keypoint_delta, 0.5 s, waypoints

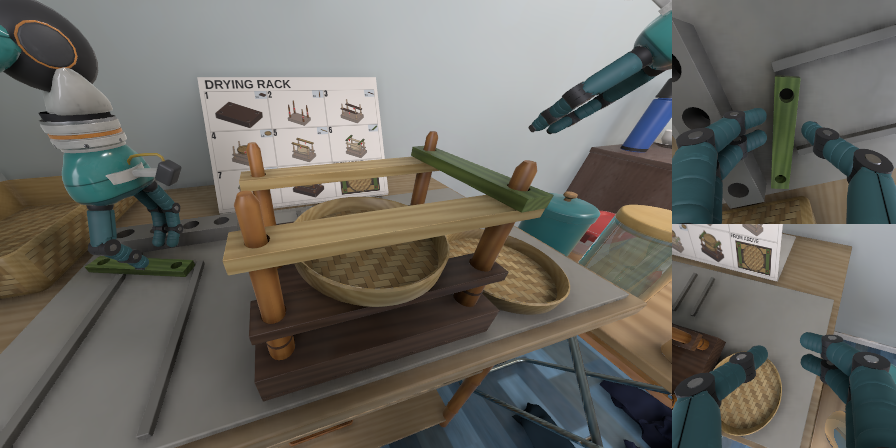R 303 50 346, -37 77 52, 82 0 58, 30, tips 0 -24 145, 12 23 147, -12 24 146. L -273 212 259, 0 100 -1, -5 -1 -100, 32, tips 0 25 146, 12 -24 147, -12 -24 147. Base. Head -16 33. Camera 265, 0 55 84, 100 0 0

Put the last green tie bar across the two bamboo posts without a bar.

R500500500496501497504501503t500500500i500499500m500499500 L500532499500499494501500503t500500500i500499500m500500500 B500500500
